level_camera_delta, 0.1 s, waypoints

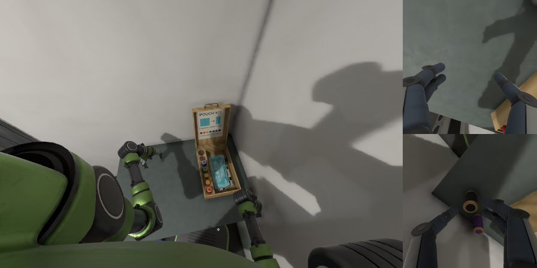R 298 954 134, 14 98 12, -88 6 47, 42, tips 0 -30 146, 12 29 146, -12 30 147. L -315 848 380, 0 100 0, 82 0 57, 89, tips 0 53 146, 12 -53 147, -12 -52 147. Base. Camera 1016, 0 82 58, 100 0 0

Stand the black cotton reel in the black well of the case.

R500514500500500500499t500500500i500500500m500500500 L499499500500502501501t500500500i500500500m500500500 B500500500
